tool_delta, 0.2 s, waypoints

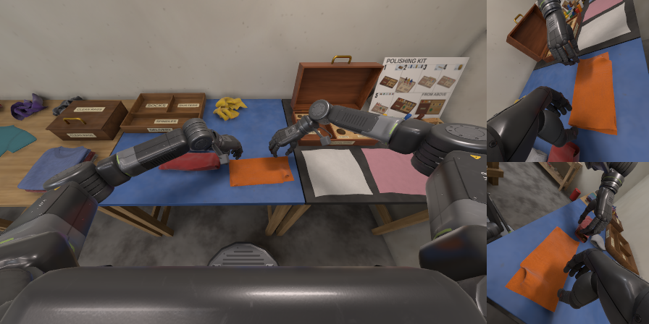R 162 544 426, 0 100 3, -99 0 -11, 34, tips 15 22 124, 21 71 126, 4 71 125, -13 72 121, -28 73 110. L -48 530 386, -4 100 1, -77 -2 -64, 33, tips 15 -23 124, 21 -71 125, 4 -71 125, -12 -72 121, -28 -73 109. Base. Head 0 54. Camera 623, 0 82 58, 100 0 0

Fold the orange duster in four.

R492508500501501501500t501500500i500500500m500500500r500500500l500500500 L513505500502500516501t500500500i500500500m500500500r499500500l500500500 B500500500
